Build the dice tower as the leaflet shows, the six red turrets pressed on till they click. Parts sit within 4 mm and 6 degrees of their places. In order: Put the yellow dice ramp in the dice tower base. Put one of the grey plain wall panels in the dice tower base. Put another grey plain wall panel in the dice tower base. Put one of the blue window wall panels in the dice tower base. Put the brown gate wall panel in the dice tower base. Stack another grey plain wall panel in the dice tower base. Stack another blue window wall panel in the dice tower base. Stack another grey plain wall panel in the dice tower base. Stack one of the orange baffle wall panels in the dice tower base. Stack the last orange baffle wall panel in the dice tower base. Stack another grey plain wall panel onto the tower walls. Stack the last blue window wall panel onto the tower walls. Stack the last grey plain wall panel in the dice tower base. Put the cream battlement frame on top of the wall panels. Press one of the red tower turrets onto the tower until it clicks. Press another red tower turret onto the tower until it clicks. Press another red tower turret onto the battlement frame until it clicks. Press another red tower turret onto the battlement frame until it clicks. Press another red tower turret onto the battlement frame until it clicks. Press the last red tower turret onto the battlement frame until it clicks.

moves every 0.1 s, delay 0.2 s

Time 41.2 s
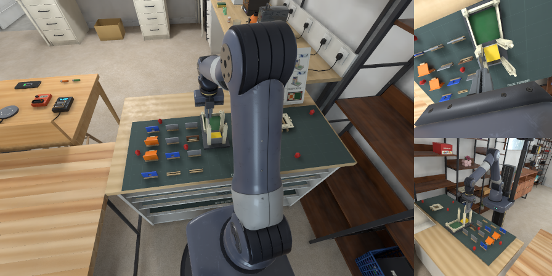C553 R501638382500600501599500512003e519534314

R501500499500500500507
R501506500
R500513500
R500520499500500503500
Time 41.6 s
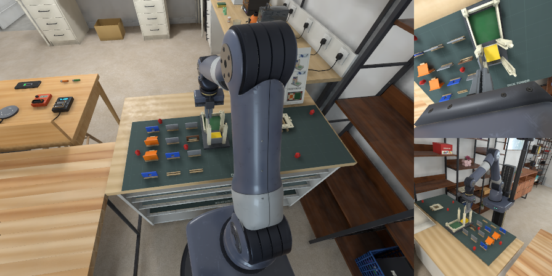C553 R501638382500600501599500512003e519534313

R500524499500500506500
R501526499499500510500
R500524499498500513500
R500524499498500515507
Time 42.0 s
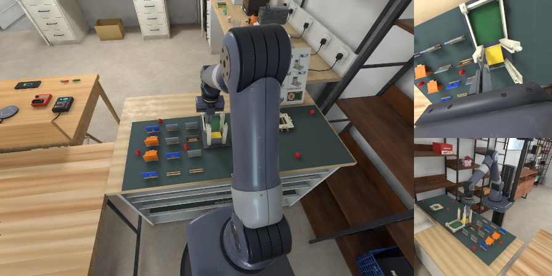C553 R501647382494600500599506512004e519536317

R501524500499500514500
R501525500500501511507
R500525499500501507500
R500522499499500503500
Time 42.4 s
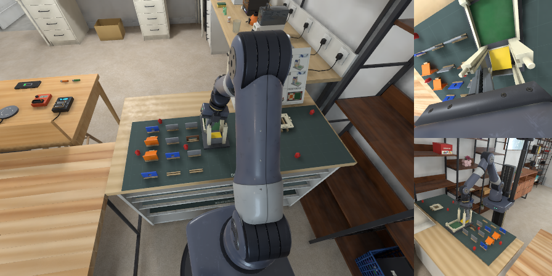C553 R501658382473596498596527512005e523541324

R500517499
R501512499
R501507499
R500508499500500500500
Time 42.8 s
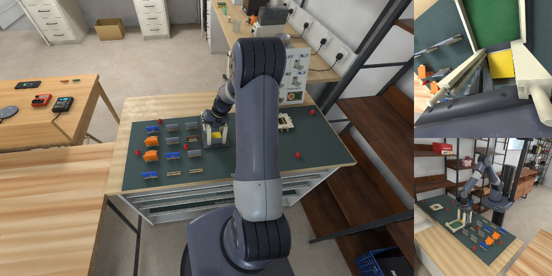C553 R501666383469595497594531511005e524547331

hold
hold
hold
R501506499500500499514
hold
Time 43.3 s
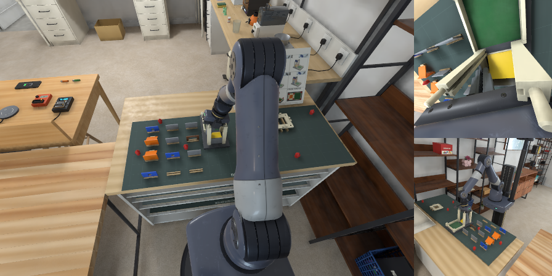C553 R501667383468595497594532511005e525547331

R500505499
hold
hold
hold
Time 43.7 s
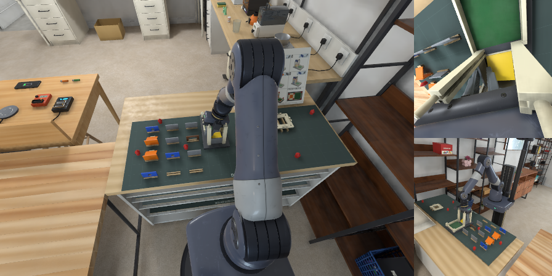C553 R501669382469595497594531511019e524548332

hold
hold
R501492500
R500484500
R500475499500500498500
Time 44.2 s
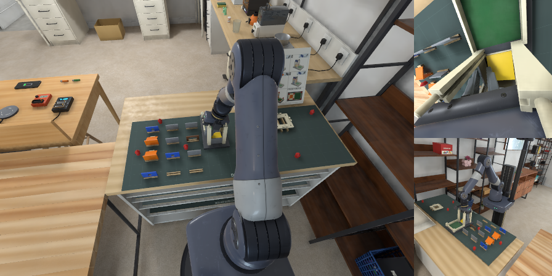C553 R501668382469595497594531511019e524548332

R501470499500500495500
R501468500501500491500
R500470499502500487500
R500470499502500485500
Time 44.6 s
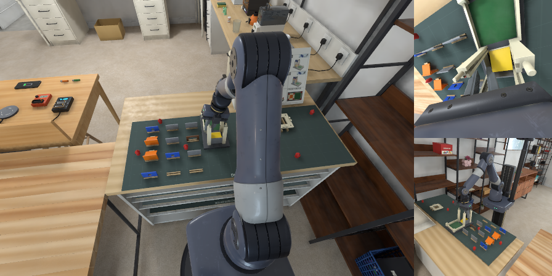C553 R501657382474597498596526511019e524542326

R500471499501500486500
R499471498501500489500
R495472495501499492500
R484477486500495496500
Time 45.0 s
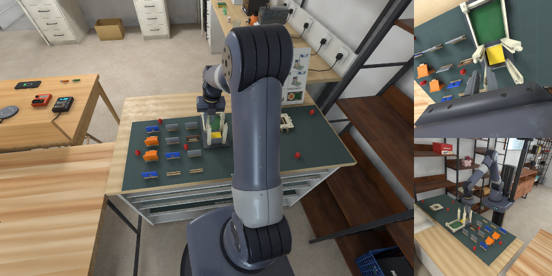C553 R501645382494600500599506511019e520537318

R472484477500489499500
R463492469500478500500
R460499466500469500500
R459504466500464500500
